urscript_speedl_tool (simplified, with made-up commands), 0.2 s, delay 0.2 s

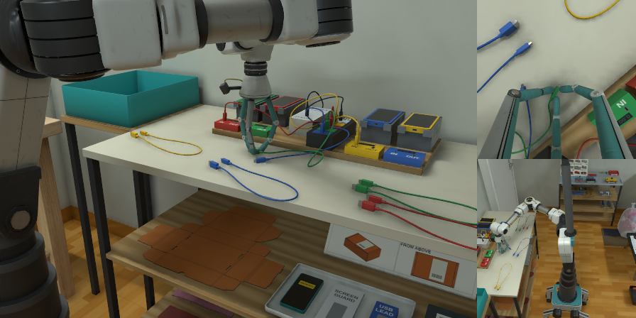R 44 390 1079, 0 100 0, 34 0 94, 15, tips 0 -13 200, 13 7 200, -13 7 199. Base. Camera 403, 0 36 93, 100 0 0

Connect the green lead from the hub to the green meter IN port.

speedl(in_tool([0.000, 0.000, 0.000, 0.00, 0.00, 0.00]), a=5)
rq_move(242)
set_thumb([0.000, -0.005, -0.004])
set_index([0.016, 0.004, 0.001])
set_middle([0.017, -0.007, 0.002])
set_base([0.000, 0.000, 0.00])
